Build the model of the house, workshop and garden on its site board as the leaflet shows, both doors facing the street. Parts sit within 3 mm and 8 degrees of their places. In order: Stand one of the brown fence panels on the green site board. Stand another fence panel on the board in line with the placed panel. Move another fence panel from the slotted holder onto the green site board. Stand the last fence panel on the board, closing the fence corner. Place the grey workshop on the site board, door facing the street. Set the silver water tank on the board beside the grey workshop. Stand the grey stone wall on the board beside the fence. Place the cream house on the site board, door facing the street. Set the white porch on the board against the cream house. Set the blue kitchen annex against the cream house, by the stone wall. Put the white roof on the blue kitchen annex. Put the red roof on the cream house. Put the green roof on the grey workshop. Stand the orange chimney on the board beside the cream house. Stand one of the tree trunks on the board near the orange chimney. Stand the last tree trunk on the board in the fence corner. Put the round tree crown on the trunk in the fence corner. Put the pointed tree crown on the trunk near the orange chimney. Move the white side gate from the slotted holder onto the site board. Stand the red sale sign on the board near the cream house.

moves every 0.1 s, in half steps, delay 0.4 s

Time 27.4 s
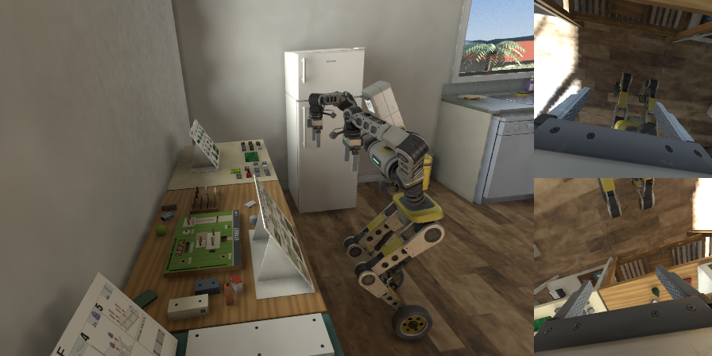C522 R561622642500600500501500400110e608580696 L586626570500600500498500600110e622591510

hold
R500496500 L500496500
R500488500e500488500 L500488500e500488500
R500476500e500474500 L500476500e500474500
R500464500e500462500 L500466500e500464500
R500456500e500460500 L500456500e500458500
R500448500e500456498 L500446500e500456502
R500452500e500458498 L500450500e500456502
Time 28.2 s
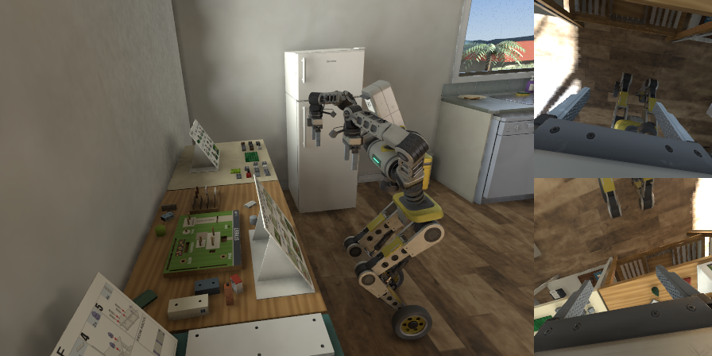C522 R561620642500600500501500400110e608579696 L586624570500600500498500600110e622590510

R500458500e500458500 L500458500e500458500
R500460500e500458500 L500462500e500458500
R500458500e500458500 L500460500e500458500
R500458500e500458500 L500458500e500458500
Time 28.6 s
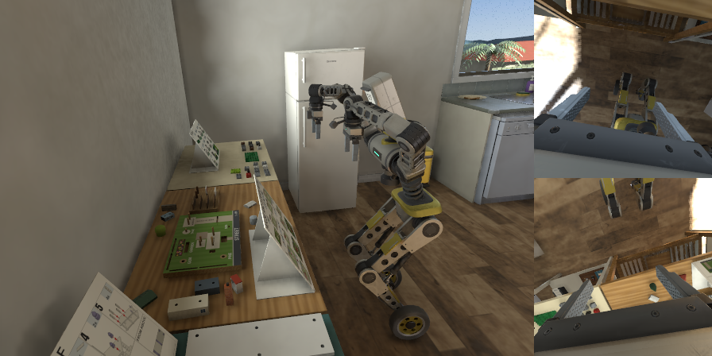C522 R561610642500600500501500400110e608571695 L586614570500600500498500600110e622581510

R500458500e500458500 L500458500e500458500
R500458500e500458500 L500458500e500458500
R500460500e500458500 L500458500e500458500
R500458500e500458500 L500458500e500458500
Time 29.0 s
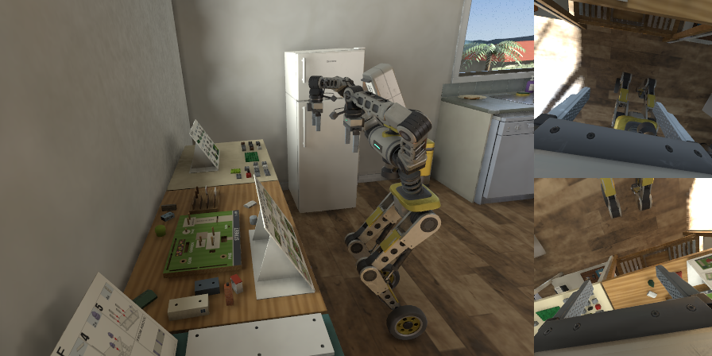C522 R561601642500600500501500400110e608561695 L586605570500600500498500600110e622572510

R500460500e500458500 L500460500e500458500
R500458500e500458500 L500458500e500458500
R500458500e500458500 L500458500e500458500
R500460500e500458500 L500460500e500460500
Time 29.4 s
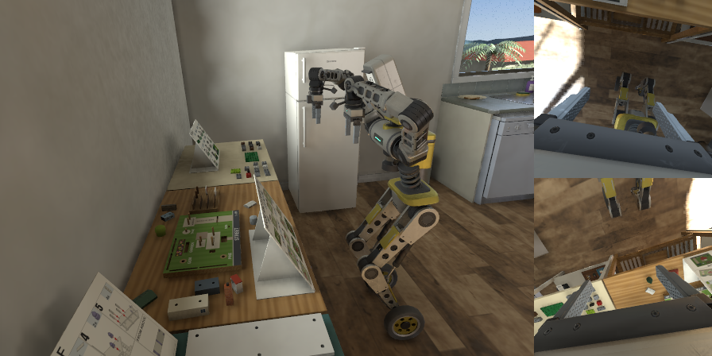C522 R561592642500600500501500400110e608552695 L586596570500600500498500600110e622562510

R500466500e500460502 L500466500e500462498
R500474500e500464504 L500476500e498466496
R500486500e498480504 L500488500e500480498
Re500494502 L500496500
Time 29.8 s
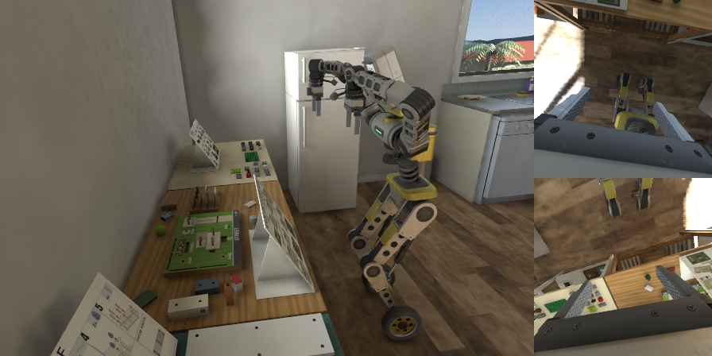C522 R561583642500600500501500400110e608543695 L586587570500600500498500600110e622553510

hold
hold
hold
R500500500
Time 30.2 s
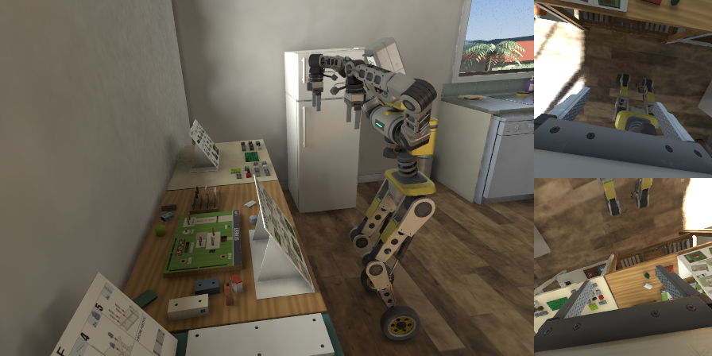C522 R561578642500600500501500400110e607536696 L586582570500600500498500600110e622546510

R498504500
R496512500504498500500e488508501
R492522499506494500500e476518502
R486532497508492501500e466526503
R482538497510492503500e458534503
R478544494510490505500e452542504
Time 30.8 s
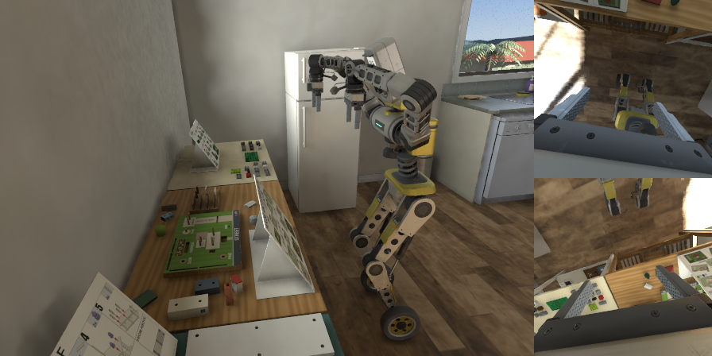C522 R560579642500600500501500400110e607536696 L586582570500600500498500600110e622546510

R477548492507488509500e447552506
R473550490505490510500e445562508
R469550489503492514500e447568508
R467546489501494516500e451574508
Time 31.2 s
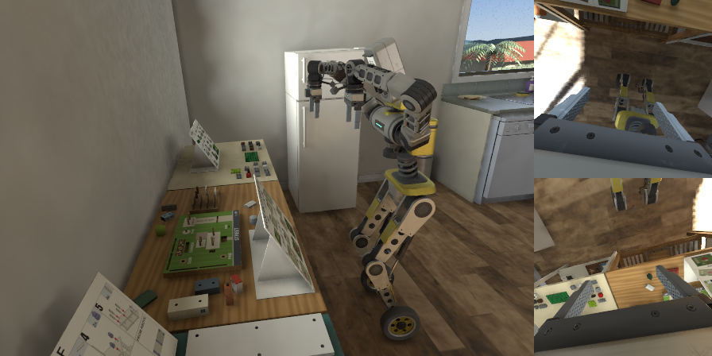C522 R557586642498600507507507401110e600541696 L586582570500600500498500600110e622546510

R467540489497498518500e455578508
R465534491493502517500e463578511
R464530495491504517500e469576510
R468526499489506517500e477572510
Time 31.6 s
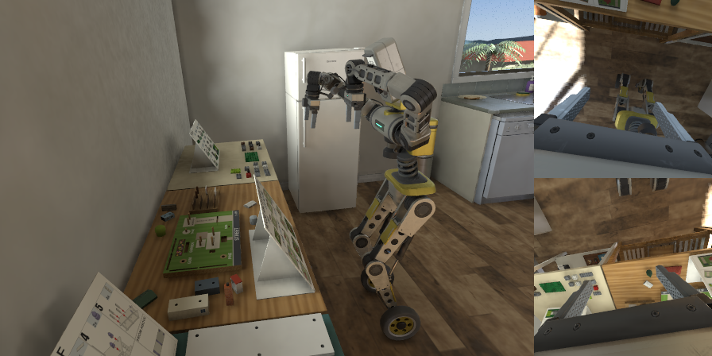C522 R551597639489599510514512402110e589554698 L586582570500600500498500600110e622546510

R470520502489510517500e483568511
R474516504491510513500e489556509
R479512506491510509500e492544503
R486508505493508508500e497532508
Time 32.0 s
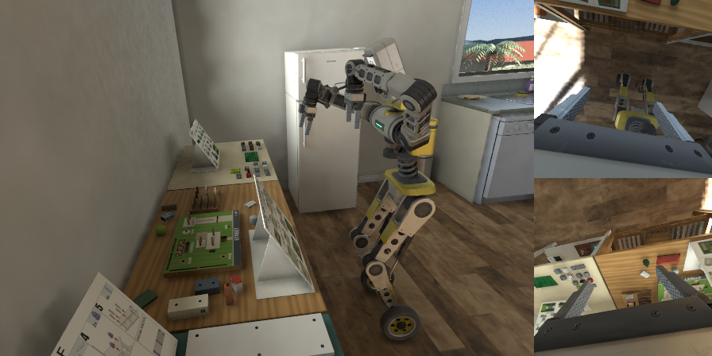C522 R544604638476597505511508401110e580571700 L586582570500600500498500600110e622546510

R492504503498504506500e500518506
hold
R500500500500500500500
hold
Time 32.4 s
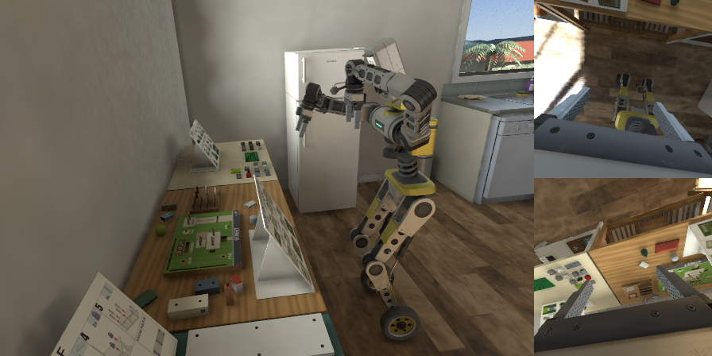C522 R538607639468595500503501400110e578584701 L586582570500600500498500600110e622546510

hold
B500500502
B500500510
B500500522
R500500498 B500500535
R500500496 L500500498 B500500546
B500500555
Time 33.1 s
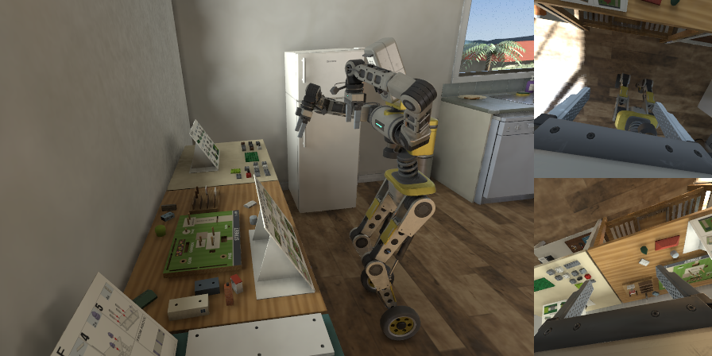C522 R538608639466594500502500400110e577586702 L586582569500600500498500600110e622546510

R500500498 B500500563
L502500498 B500500570
B500500574
B500500576
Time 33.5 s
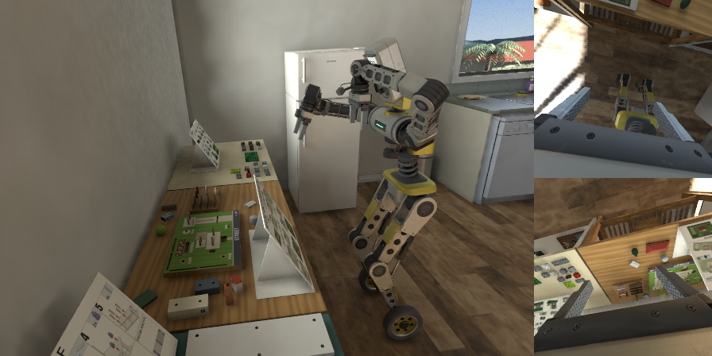C522 R536608627466594496512500401110e569586693 L591582563500600500489500599110e633546507

R500500500 B500500576
B500500575
B500500571
B500500565
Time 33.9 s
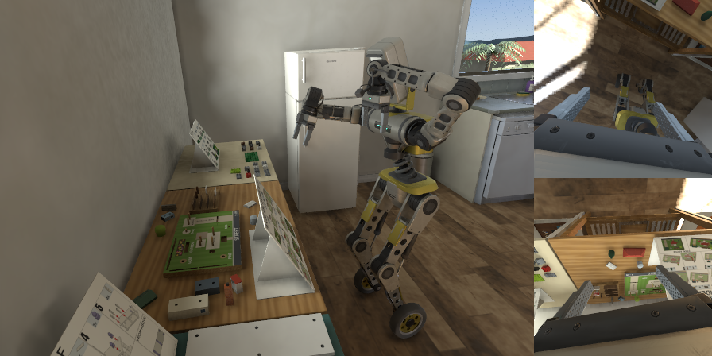C522 R536608601468594489532500405110e555586673 L604582550500600500468500595110e656547504

B500500557
B500500547
L499500502 B500500536
R499500501 B500500525
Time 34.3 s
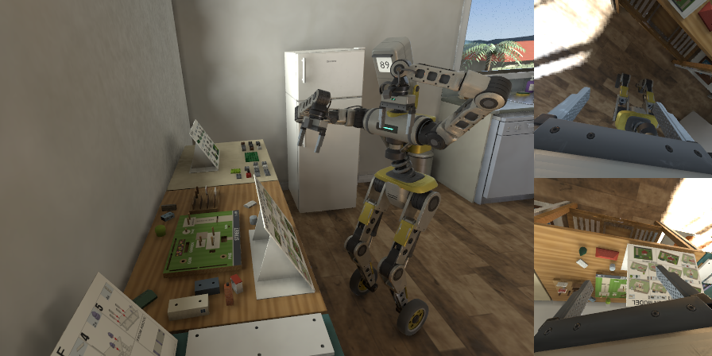C522 R543608574471594483552500415110e545586648 L620582539500600500448500585110e681547506

L497500500 B500500513
R497500503 L497500500 B503500503
B511500499
B522500500
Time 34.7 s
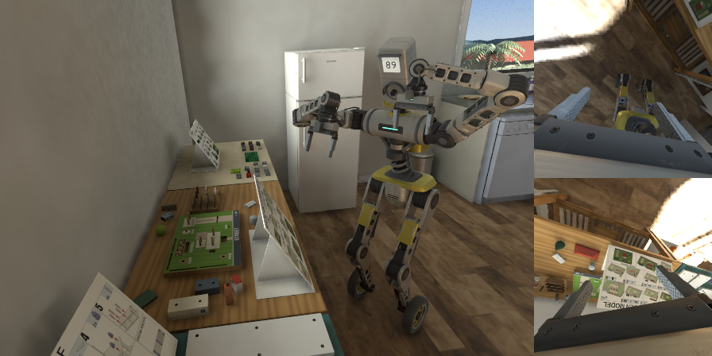C522 R550608558474594478564500423110e542586631 L632582535500600500436500577110e697547511

B533500500
B542500500
B550500500
B557500500
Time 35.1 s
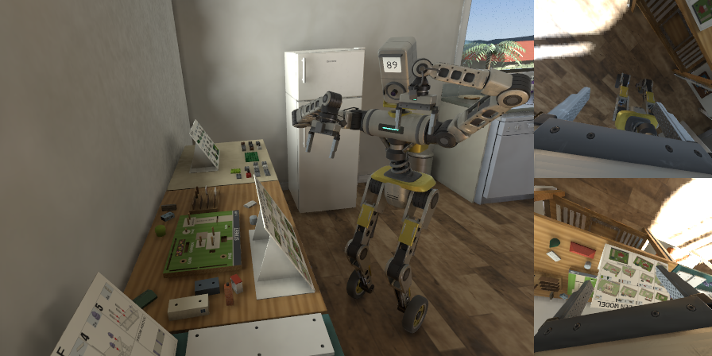C522 R550608555474594478566500425110e540586628 L632582533500600500434500575110e698546511

B562500500
B565500500
B567500500
B567500500
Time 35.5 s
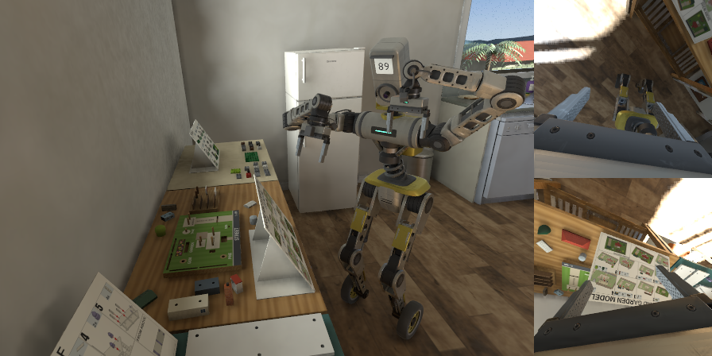C522 R537608543474594478566500425110e527586617 L619582522500600500434500575110e685546499

B564500500
B560500500
B554500500
B547500500
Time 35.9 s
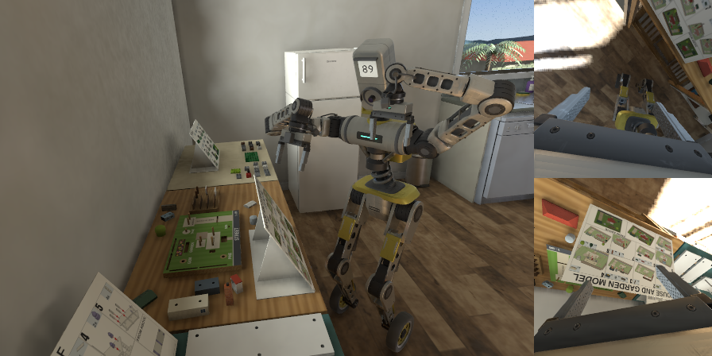C522 R515608525474594478566500425110e505586598 L598582503500600500434500575110e664546481

B539500499
B529500499
B519500500
hold
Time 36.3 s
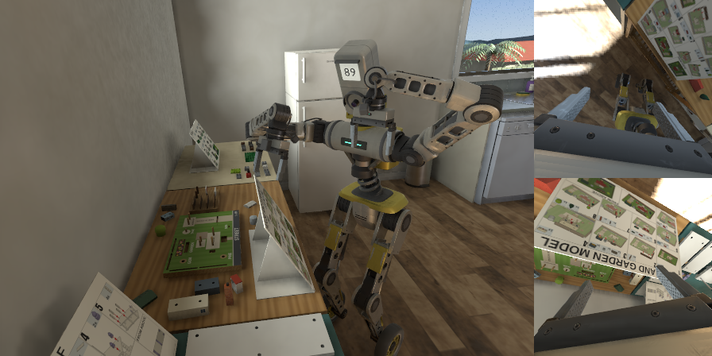C522 R495608507474594478566500425110e485586581 L577582485500600500434500575110e643546463

hold
hold
hold
hold
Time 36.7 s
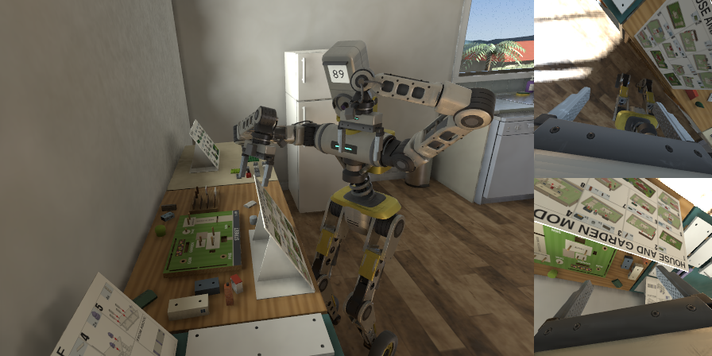C522 R485608498474594478566500425110e475586572 L567582477500600500434500575110e633546454

R500500500
hold
hold
hold
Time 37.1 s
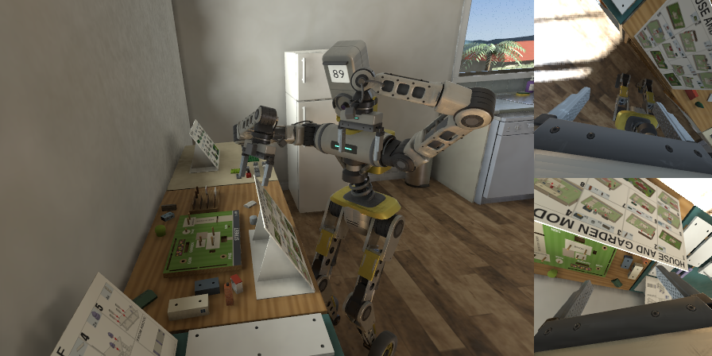C522 R485608499474594478566500425110e475586572 L567582477500600500434500575110e633546454

R493514507e496498516
R486530517500504500500e493492533
R469536543501514499500e490488555
R454534564503522497500e489498568
R448528572503530494500e490506569
R449522574503536494484e493514564
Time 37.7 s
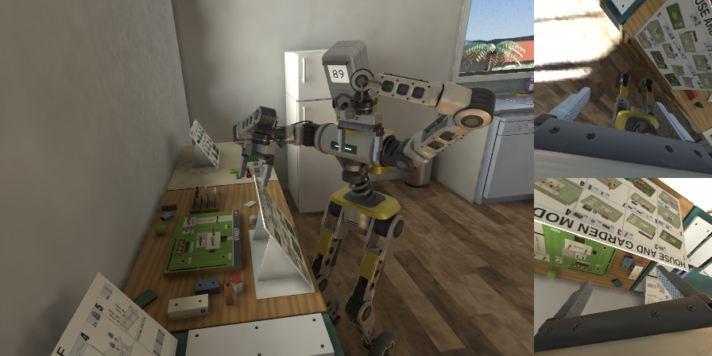C522 R485609499474594478566500425110e475586573 L567582477500600500434500575110e633546454

R452516574503538494500e497512557
R454514572503538494467
R455512574503538494500
R457512575503538494478
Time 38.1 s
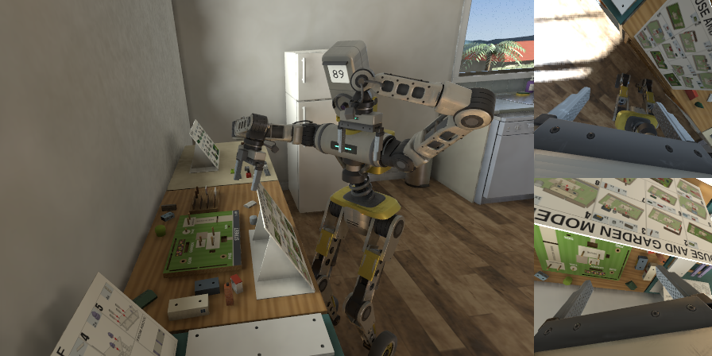C522 R476616511473595483553500415110e473585587 L567582477500600500434500575110e633546454

R457512575503538494500
R457512575501538493479
R458512577500538494500
R461512577500538494493
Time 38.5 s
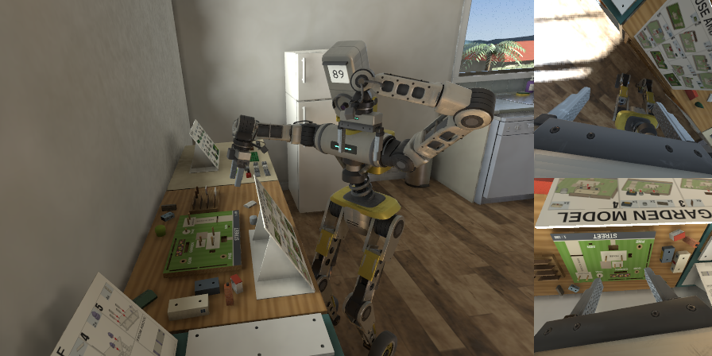C522 R466619527474596492527500404073e472588600 L567582477500600500434500575110e633547454

R461514577500538494500
R461516577500538494500
R462516575500538494500
R465516575499538496500
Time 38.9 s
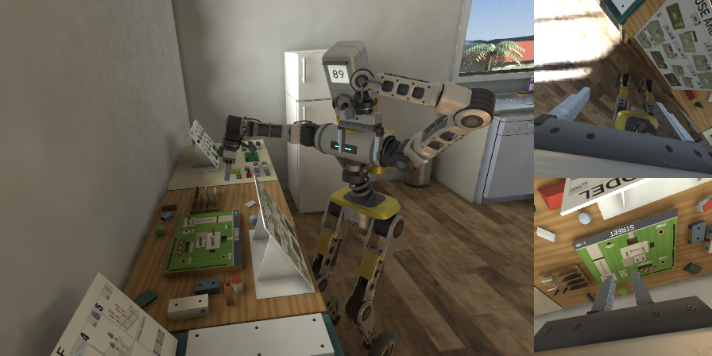C522 R456622543477597500499500400030e475590612 L567582477500600500434500575110e633547454

R465520575499538496500
R466522577497536494500
R468524575497536494500
R469526574497538494500
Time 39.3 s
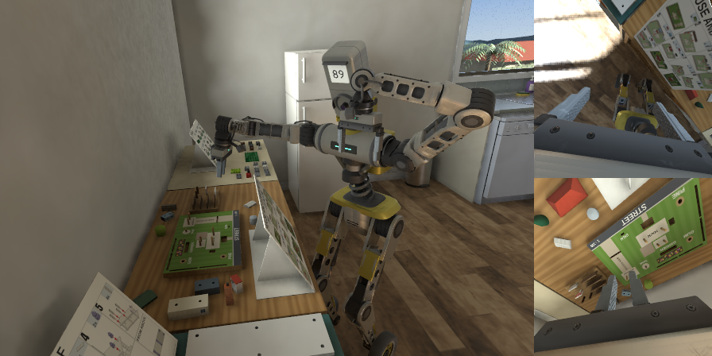C522 R448625560483598506470500405022e478592623 L567582477500600500434500575110e633547454

R469530574497538494500
R471534572496538496500
R473540569497538497500
R475544568496538499500
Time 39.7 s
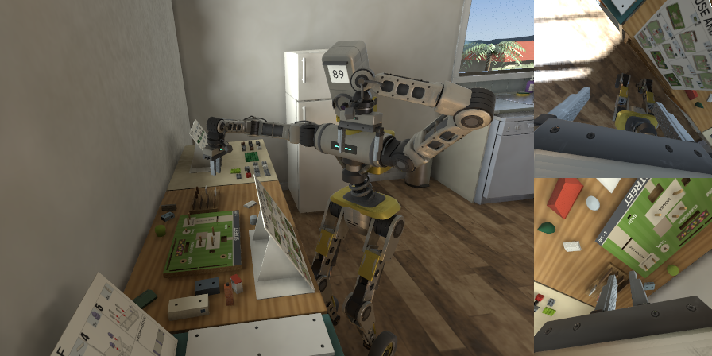C522 R440630577489599508445500417022e483594632 L567582477500600500434500575110e633547454

R476548564494538497500
R480554559494538497500
R483562554496538499500
R485568547496536499500
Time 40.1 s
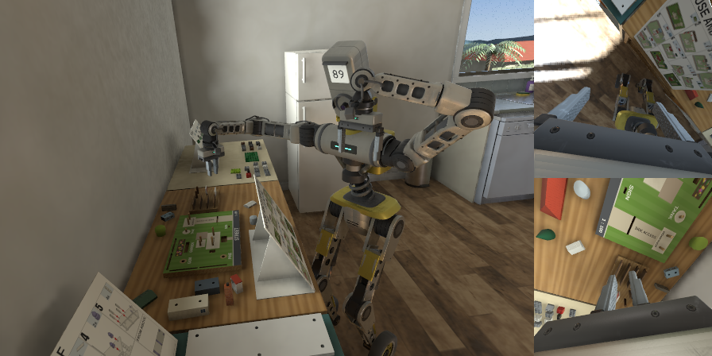C522 R434638592495600507423501436022e488596638 L567582477500600500434500575110e633547454

R487576538496536499500
R490580530494536500500
R494578520494528500500
R497570511497518500500
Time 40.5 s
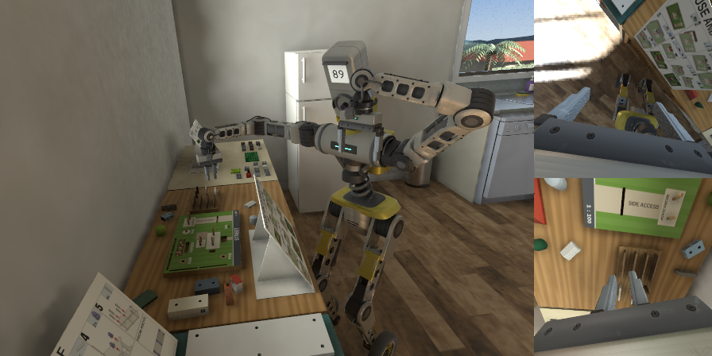C522 R430649605498600504408500461022e491596642 L567582477500600500434500575110e633547454

R499554504499510501500
R500536503
R499518501500500500500
hold
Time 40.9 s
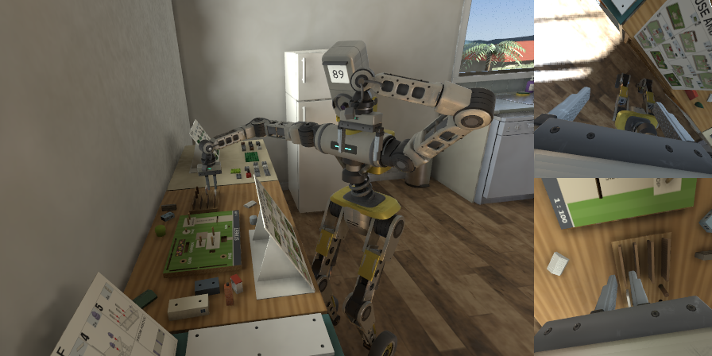C522 R428666612500600501401500485022e491598643 L567582477500600500434500575110e633547454

hold
hold
R503510500500502500500
R504522501500504500500
